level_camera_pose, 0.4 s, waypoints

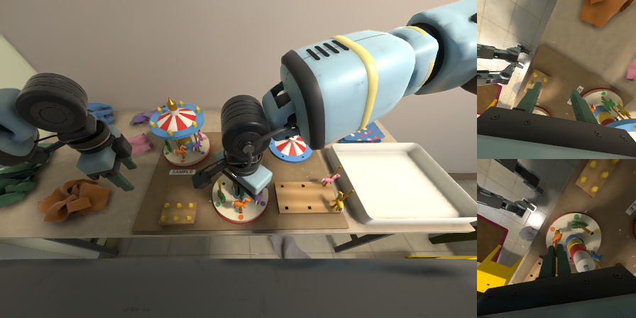R 7 363 182, -1 100 -1, -72 0 69, 5. L -283 349 223, 1 100 -1, -29 1 96, 58. Base. Head 0 51. Camera 534, 0 78 62, 100 0 0
R502591295499600499428500569005 L429587306501600499471501596058 B500500500 E500500

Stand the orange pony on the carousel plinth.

R502593296499600500428500569000
